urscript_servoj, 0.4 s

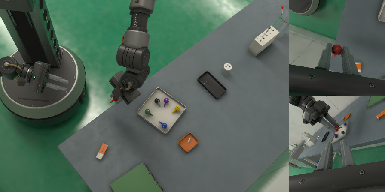R joints 77 -14 -118 87 22 -22 -67, 412 343 144, 18 98 -12, 82 -22 -54, 18. L joints -39 113 16 95 -55 33 70, 431 538 116, 3 -33 -94, 69 69 -22, 22. Torso joints 739. Camera 928 605 1246, -42 3 -91, -7 100 7
servoj([1.3408, -0.2365, -2.0523, 1.5125, 0.3822, -0.3823, -1.1657]) # right
rq_move(213) # right
servoj([-0.6732, 1.9686, 0.2818, 1.6546, -0.9535, 0.5749, 1.2149]) # left
rq_move(203) # left
set_torso([0.739])

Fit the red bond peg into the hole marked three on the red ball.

servoj([1.3253, -0.2423, -2.0542, 1.4891, 0.3929, -0.3660, -1.5662]) # right
servoj([-0.7028, 2.0187, 0.3103, 1.7755, -0.7853, 0.7611, 0.6590]) # left
rq_move(255) # left
